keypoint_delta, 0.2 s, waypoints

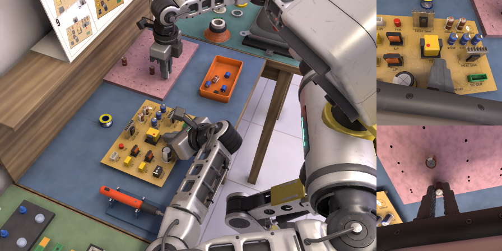R -43 737 830, 0 100 0, 39 0 92, 14. L -30 746 587, -61 63 49, 63 0 78, 0. Base. Camera 1535, 2 76 64, 100 -3 0

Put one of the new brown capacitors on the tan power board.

R499500500506500514495500488 L499505500502504498502504498 B500500500
